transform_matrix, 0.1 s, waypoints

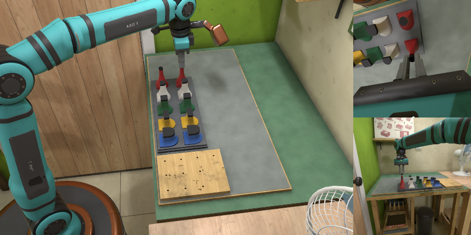R 591 350 121, 0 0 -100, -3 100 0, 13. Base. Camera 520 -623 823, 3 70 -71, 100 -8 -4
matrix: -1.000 -0.029 0.000 0.591 -0.029 1.000 0.003 0.350 0.000 0.003 -1.000 0.121; gripper: 0.013
base: 0.000 0.000 0.000

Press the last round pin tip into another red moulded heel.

matrix: -1.000 -0.026 -0.001 0.591 -0.026 1.000 0.001 0.350 0.001 0.001 -1.000 0.109; gripper: 0.000
